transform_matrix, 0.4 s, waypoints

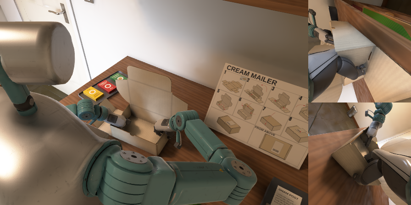R 464 -105 37, 28 1 -96, 1 100 1, 24, tips 16 32 122, 21 71 125, 4 71 125. L 462 116 19, 70 16 -70, -11 99 11, 0, tips 14 -37 124, 21 -49 124, 6 -50 124. Base. Camera -127 -419 847, 63 39 -68, 50 -86 -3
right matrix: -0.960 0.006 0.278 0.464 0.008 1.000 0.006 -0.105 -0.278 0.008 -0.960 0.037; gripper: 0.024; thumb: 0.016 0.032 0.122; index: 0.021 0.071 0.125; middle: 0.004 0.071 0.125
left matrix: -0.708 -0.113 0.697 0.462 -0.003 0.988 0.156 0.116 -0.706 0.108 -0.700 0.019; gripper: 0.000; thumb: 0.014 -0.037 0.124; index: 0.021 -0.049 0.124; middle: 0.006 -0.050 0.124
base: 0.000 0.000 0.000

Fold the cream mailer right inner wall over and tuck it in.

right matrix: -0.945 0.005 0.327 0.467 0.003 1.000 -0.007 -0.109 -0.327 -0.006 -0.945 0.032; gripper: 0.002; thumb: 0.017 0.042 0.120; index: 0.021 0.058 0.123; middle: 0.004 0.063 0.124
left matrix: -0.784 -0.073 0.617 0.463 0.003 0.993 0.121 0.121 -0.621 0.097 -0.778 0.012; thumb: 0.020 -0.071 0.107; index: 0.019 -0.029 0.113; middle: 0.005 -0.040 0.118
